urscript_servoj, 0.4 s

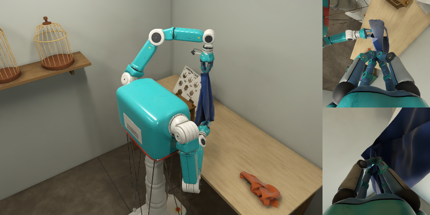R joints -6 16 -39 115 -31 -13 -6, 408 -50 272, 84 54 -1, -38 60 70, 0, tips 0 -8 125, 8 0 128, 0 4 125, -10 0 125. L joints 150 24 -122 66 -17 88 119, 399 -6 652, -1 -1 -100, 32 95 -1, 0, tips 0 6 124, 5 0 124, 0 -4 127, -9 0 125. Torso joints 641. Base. Camera -576 -939 1353, 46 67 -59, 81 -58 -2
servoj([-0.1019, 0.2872, -0.6888, 2.0027, -0.5480, -0.2262, -0.0988]) # right
rq_move(255) # right
set_thumb([0.000, -0.008, 0.125]) # right
set_index([0.008, 0.000, 0.128]) # right
set_middle([0.000, 0.004, 0.125]) # right
set_ring([-0.010, 0.000, 0.125]) # right
servoj([2.6192, 0.4137, -2.1329, 1.1538, -0.2944, 1.5295, 2.0845]) # left
rq_move(255) # left
set_thumb([0.000, 0.006, 0.124]) # left
set_index([0.005, 0.000, 0.124]) # left
set_middle([0.000, -0.004, 0.127]) # left
set_ring([-0.009, 0.000, 0.125]) # left
set_torso([0.641])
set_base([0.000, 0.000, 0.0000])

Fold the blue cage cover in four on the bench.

servoj([0.0024, 0.4599, -0.7436, 2.0726, -0.4108, -0.3256, -0.0677]) # right
set_thumb([0.000, 0.020, 0.105]) # right
set_index([-0.035, 0.000, 0.096]) # right
set_middle([0.000, -0.029, 0.095]) # right
set_ring([0.027, 0.000, 0.096]) # right
servoj([2.6132, 0.4326, -2.1399, 1.1660, -0.3050, 1.5259, 2.0722]) # left
set_thumb([0.000, -0.018, 0.107]) # left
set_index([-0.027, 0.000, 0.096]) # left
set_middle([0.000, 0.034, 0.097]) # left
set_ring([0.026, 0.000, 0.097]) # left
set_base([0.000, 0.000, 0.0001])
